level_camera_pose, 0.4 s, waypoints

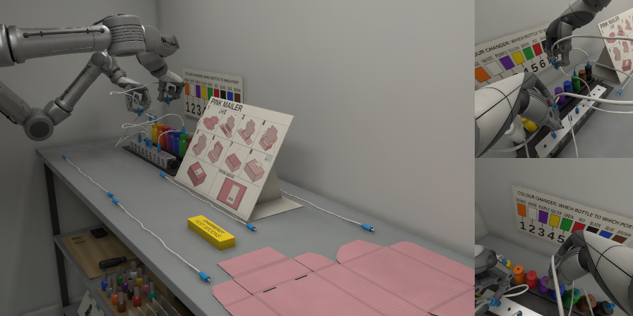R -263 294 1791, -22 93 31, 83 0 56, 0, tips 18 39 122, 19 62 122, 7 48 68, -11 47 60. L -381 339 1816, 11 93 -35, -98 4 -19, 0, tips 18 -39 122, 19 -62 123, 7 -49 67, -11 -47 60. Base. Camera 1361, 0 28 96, 100 1 0
R434574698478593531583500556000t500500500i500500500m500500500r500500500 L405585704511593465402504481000t500500500i500500500m500500500r500500500 B500500500

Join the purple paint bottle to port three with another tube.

R436589701473588540583500556000t504515494i503486493 L407603704509588453402501482000t501489496i501510496
